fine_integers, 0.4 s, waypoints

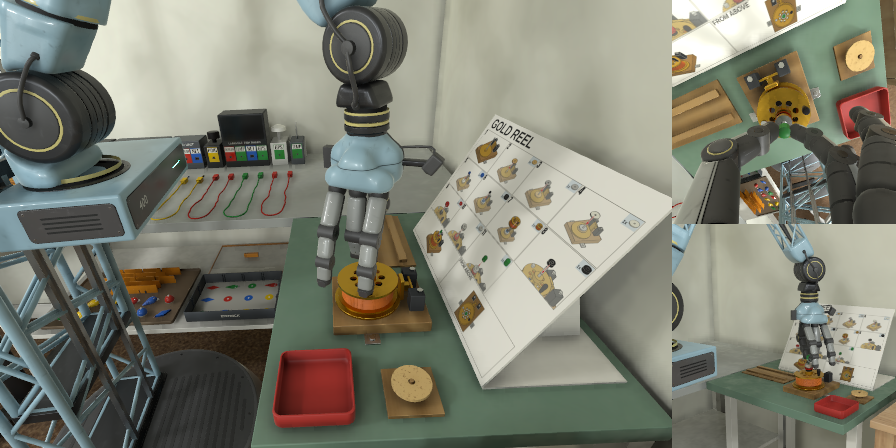R 541 -180 129, 1 0 -100, -52 -85 0, 10, tips 0 -18 175, 30 94 176, 0 16 177, -30 94 176. Camera 444 -643 420, 9 88 -47, 99 -12 -4
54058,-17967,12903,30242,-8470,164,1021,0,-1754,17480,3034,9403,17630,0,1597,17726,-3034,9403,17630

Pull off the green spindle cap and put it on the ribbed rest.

54691,-14742,13530,29592,-10507,178,0,0,-703,17110,3034,9392,17699,0,-293,16949,-3034,9392,17699
